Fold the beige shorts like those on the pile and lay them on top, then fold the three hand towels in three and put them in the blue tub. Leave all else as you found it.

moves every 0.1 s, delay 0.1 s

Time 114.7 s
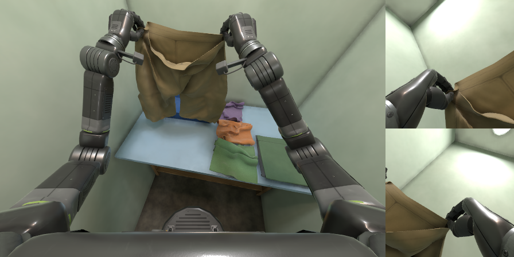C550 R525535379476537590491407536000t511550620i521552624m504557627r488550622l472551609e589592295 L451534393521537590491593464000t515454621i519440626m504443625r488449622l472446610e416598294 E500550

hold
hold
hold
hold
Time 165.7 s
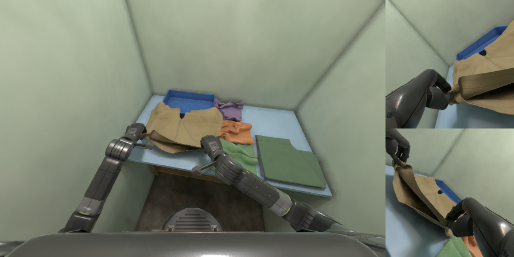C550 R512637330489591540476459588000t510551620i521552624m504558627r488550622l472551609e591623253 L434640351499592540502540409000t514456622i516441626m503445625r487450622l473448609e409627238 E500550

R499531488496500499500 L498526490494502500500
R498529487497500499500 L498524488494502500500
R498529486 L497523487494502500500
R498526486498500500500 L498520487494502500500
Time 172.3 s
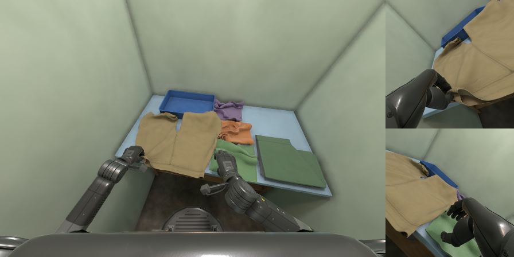C550 R529642312498594534495465594045t515517624i521577626m504577626r488577622l473579610e599622233 L430659328501598520497520402000t514456622i516441626m503445625r487450622l473448609e401622221 E500550

R523491515500505500500t500498500m500502500r500502500
R524491515500505499500i500501500l500501499
R524492516500505500500i500501500
R525493517500505500500
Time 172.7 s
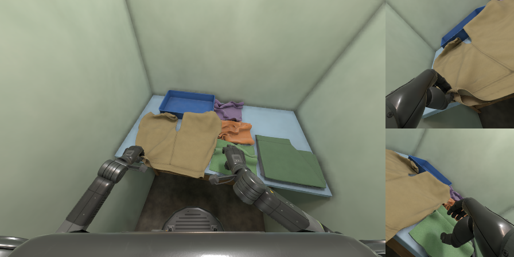C550 R538639318500594534502466594048t515515624i521578626m504579626r488579622l473581610e603619235 L430659328501598520497520402000t514456622i516441626m503445625r487450622l473448609e401622221 E500550

R523496516500504500500l500501500e513489507
R521497514500503500500
R516498511500503500500
R512498508
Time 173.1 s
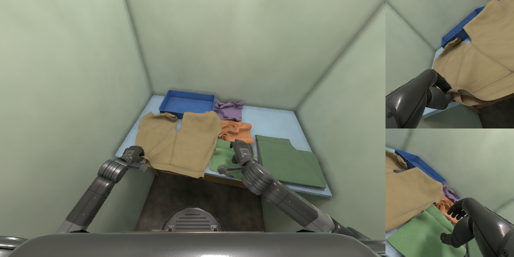C550 R547637323502594534507466594049t515515624i521579626m504579626r488579622l472582609e608615238 L430659328501598520497520402000t514456622i516441626m503445625r487450622l473448609e401622221 E500550

R506499504
hold
hold
hold
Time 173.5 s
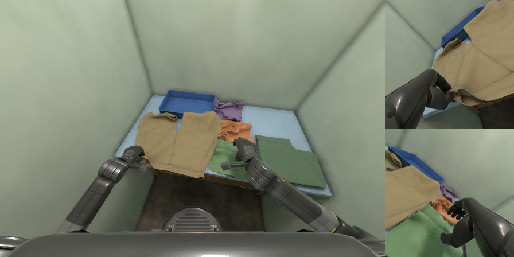C550 R551637325503594534509466594049t515515624i521579626m504579626r488579622l472582609e609613238 L430659328501598520497520402000t514456622i516441626m503445625r487450622l473448609e401622221 E500550

hold
hold
R499500501
hold
R499500501
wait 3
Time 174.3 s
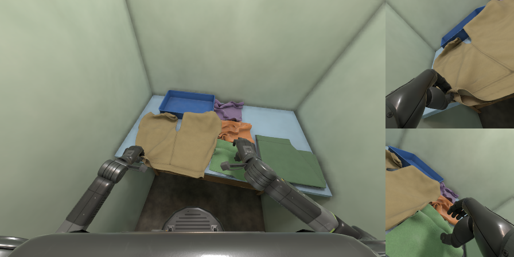C550 R550637325503594534508466594049t515515624i521579626m504579626r488579622l472582609e609614238 L430659328501598520497520402000t514456622i516441626m503445625r487450622l473448609e401622221 E500550

L502490499502500500500
L505480498503500500500
L510469496505500500500
L516462494505501500500
L522459492505502499500
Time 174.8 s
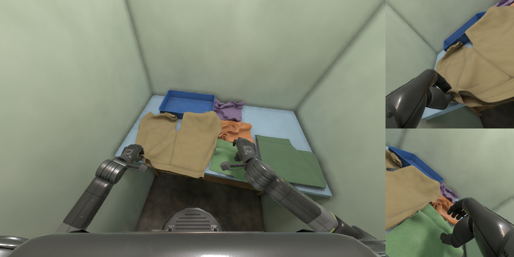C550 R550637325503594534508466594049t515515624i521579626m504579626r488579622l472582609e609614238 L432653327501597524497524403000t514456622i516441626m503445625r487450622l473448609e401622220 E500550

L527461492504503499500
L533466492503506500500
L537470492502508500500
L540475491500511500500
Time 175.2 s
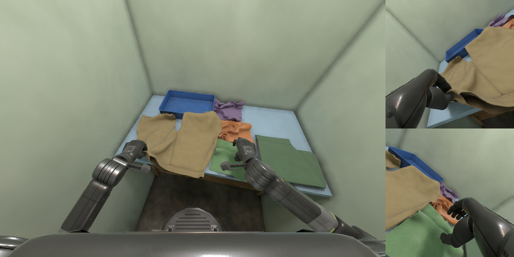C550 R550637325503594534508466594049t515515624i521579626m504579626r488579622l472582609e609614238 L442638324502595530493530405000t514456622i516441626m503445625r487450622l473448609e404623221 E500550

R500500501 L542481491499513500500
L545486492498516500500
L546490492497517500500
L544495493496518501500
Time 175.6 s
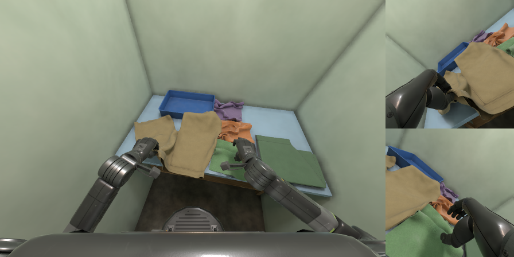C550 R550637325503594534508466594049t515515624i521579626m504579626r488579622l472582609e609614238 L459630321507595529477530408000t514456622i516441626m503445625r487450622l473448609e406626229 E500550

L543500493496518501500
L540506495496518501500
L538510495496518501500
L535512496496518502500
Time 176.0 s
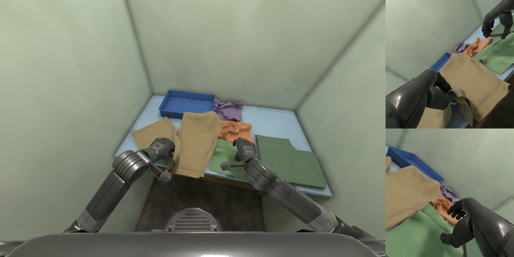C550 R550637325503594534508466594049t515515624i521579626m504579626r488579622l472582609e609614238 L476629317512597522454525415000t514456622i516441626m503445625r487450622l473448609e410627239 E500550

L532513497496518502500
L529516498496518503500
L527519498496518503500
L525522498496517504500
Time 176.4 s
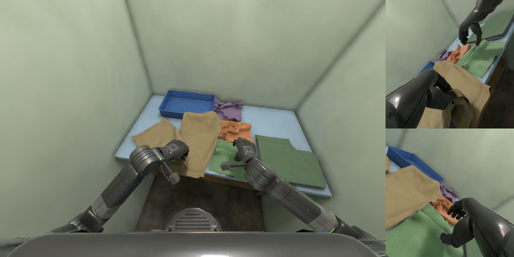C550 R550637325503594534508466594049t515515624i521579626m504579626r488579622l472582609e609614238 L489635316512598514434518427000t514456622i516441626m503445625r487450622l473448609e413627248 E500550

L522524498496517504500
L520527499496517505500
L518527499496517505500
L515527500497515505500
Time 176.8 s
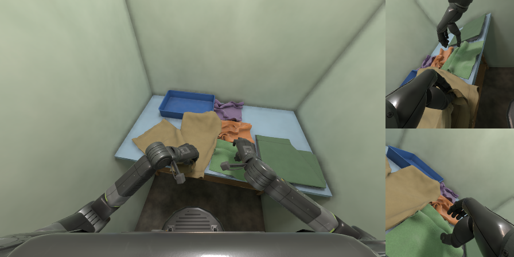C550 R550637325503594534508466594049t515515624i521579626m504579626r488579622l472582609e609614238 L499645314508600506417510444000t514456622i516441626m503446625r487450622l473448609e416626256 E500550

L512525500497513505500
L508520500498510504500
L505514500499507503500
L502508500
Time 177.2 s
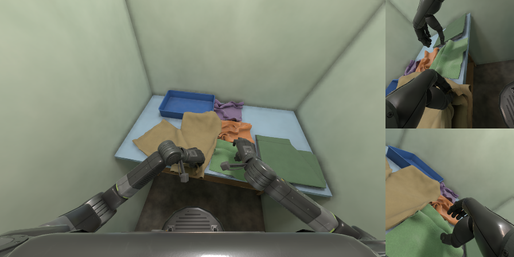C550 R550637325503594534508466594049t515515624i521579626m504579626r488579622l472582609e609614238 L504655314502600500408502460000t515456622i516441626m503446625r487450622l473448609e419625262 E500550

hold
hold
hold
hold
hold
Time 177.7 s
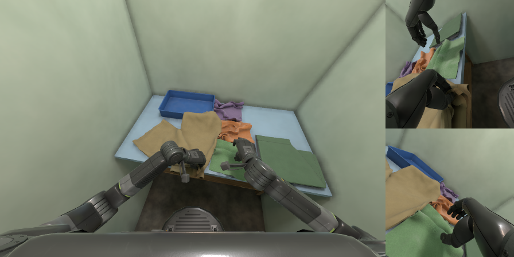C550 R550637325503594534508466594049t515515624i521579626m504579626r488579622l472582609e609614238 L504657314500600500407500463000t515456622i516441626m503446625r487450622l473448609e420625263 E500550

hold
L498500500
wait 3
L500501500
L500502499
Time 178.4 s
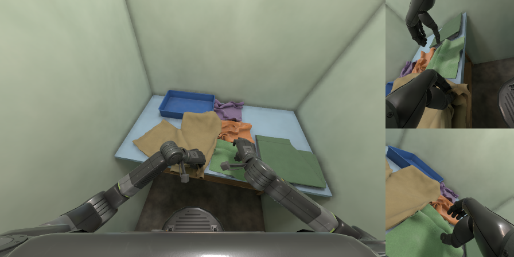C550 R550637325503594534508466594049t515515624i521579626m504579626r488579622l472582609e609614238 L504657314500600500407500463000t515456622i516441626m503446625r487450622l473448609e420625262 E500550

L501504497
L501505496
L502506496
L501505497
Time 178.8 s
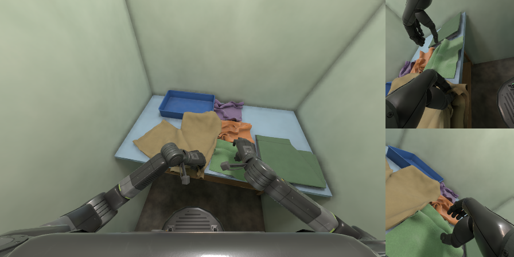C550 R550637325503594534508466594049t515515624i521579626m504579626r488579622l472582609e609614238 L505659313500600500407500463000t515456622i516441626m503446625r487450622l473448609e420626261 E500550

L501503498
L500502499
hold
hold
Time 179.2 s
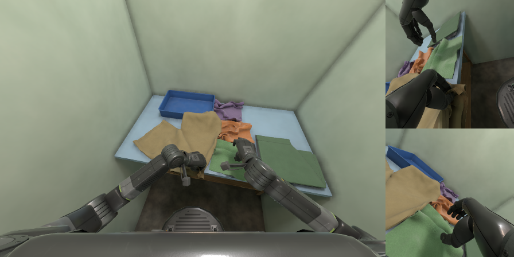C550 R550637325503594534508466594049t515515624i521579626m504579626r488579622l472582609e609614238 L505661312500600500407500463000t515456622i516441626m503446625r487450622l473448609e420626261 E500550

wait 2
L500500500499500500500t504476488i503521492m501507496l500499500
Lt502488495i503514495m501502498r500496500l500496500
Lt501503501i504505498m500498500r500493500l500494500
Lt501508502i504502499m500497500r500493500l499493500
Lt500513502i503498499m501493500r500492499l499492500
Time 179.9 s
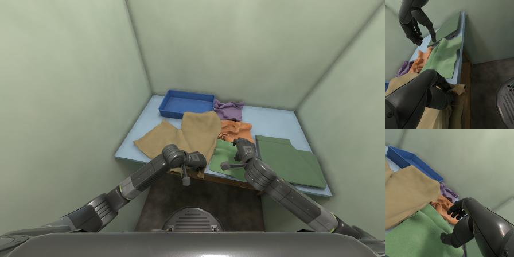C550 R550637325503594534508466594049t515515624i521579626m504579626r488579622l472582609e609614238 L505661312500600500407500463000t515456622i518441626m503445625r487447622l473445609e420626261 E500550

Lt499510502i503498500m501496501r500496500l500495500
L499499499t500510501i502493501m501493501r500493500l500493500
Lt500504500i500495500
Lm500497500
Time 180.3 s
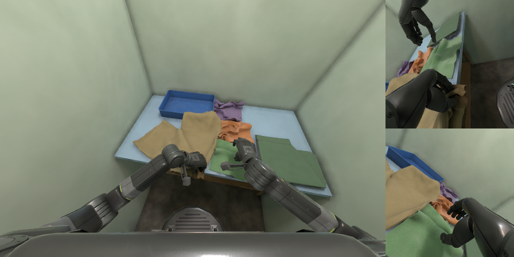C550 R550637325503594534508466594049t515515624i521579626m504579626r488579622l472582609e609614238 L505661312500600500407500463014t515468625i522440625m504439625r487440622l472437609e420626261 E500550

Li499499500
hold
Lt500503500i500498500m500497500r500497500l500497500
L499498501
L499496501500499500500
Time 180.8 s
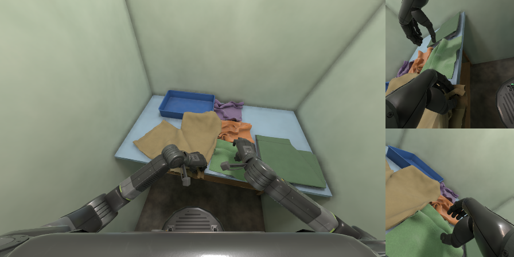C550 R550637325503594534508466594049t515515624i521579626m504579626r488579622l472582609e609614238 L505661312500600500407500463021t515471624i521435625m504435625r487434622l472432609e420626261 E500550

L499489501501498499500t500504500i500496500m500496500r500496500l500496500
L498481500501498498500t500503500i500497500m500498500r500498500l500498500
L497476500501497497500t500505500i500495500m500495500r500495500l500495500
L496474501501495496500t500502500i500498500m500498500r500498500l500498500
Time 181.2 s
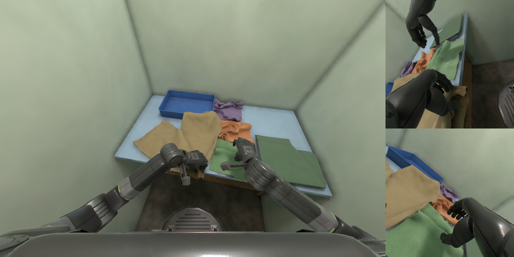C550 R550637325503594534508466594049t515515624i521579626m504579626r488579622l472582609e609614238 L505656312502600501408502461029t515475624i521431625m504431625r487431622l472429609e420626261 E500550

L494473502502493496500t500504500i500496500m500496500r500496500l500496500
L490472505502491495500i500498500m500498500
L484471508503488495500t500504500i500496500m500497500r500496500l500496500
L479470512503485495500i500498500r500498500l500498500
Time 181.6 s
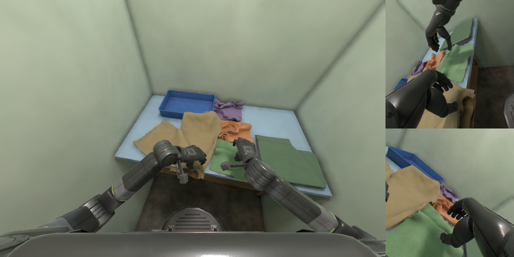C550 R550637325503594534508466594049t515515624i521579626m504579626r488579622l472582609e609614238 L502645313508600504413509451036t515479624i521428625m504427625r487427622l472425609e418626260 E500550

L475471514504482495500t500503500i500497500m500497500r500497500l500497500
L472472516504481495500
L471477517503481496500t500502500i500498500
L471481518503480497500
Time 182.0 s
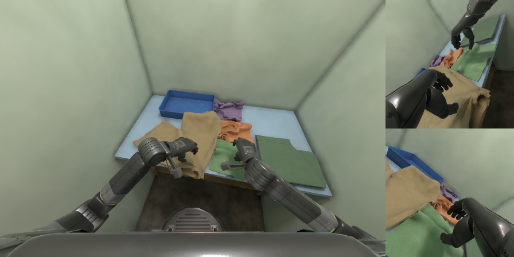C550 R550637325503594534508466594049t515515624i521579626m504579626r488579622l472582609e609614238 L493634319513598512428517433042t515482624i521424625m504424626r487424622l472422609e414626256 E500550

L472488518502481499500
L472494517501482500500
L472498517500483500500
L473500517500483500500e504504493
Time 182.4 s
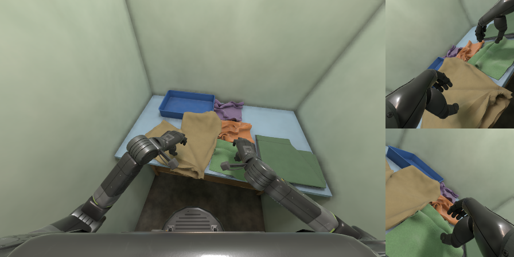C550 R550637325503594534508466594049t515515624i521579626m504579626r488579622l472582609e609614238 L482630326511598517448520417044t515483624i521424625m504424626r487423622l472421609e413626253 E500550

L472500518500483501500
L471500518500482501500
L470500518500482501500
L469501519500483500500
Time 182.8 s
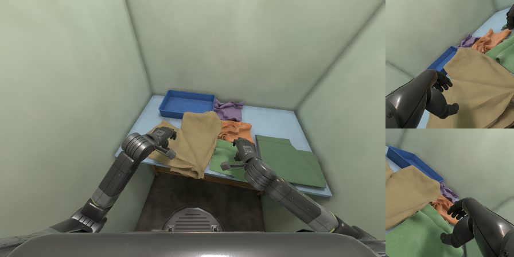C550 R550637325503594534508466594049t515515624i521579626m504579626r488579622l472582609e609614238 L470629333506598519469520407044t515483624i521424625m504424626r487423622l472421609e414627252 E500550

L468502520500483500500
L468502520500483500500
L468502520501482501500
L467502521501482501500
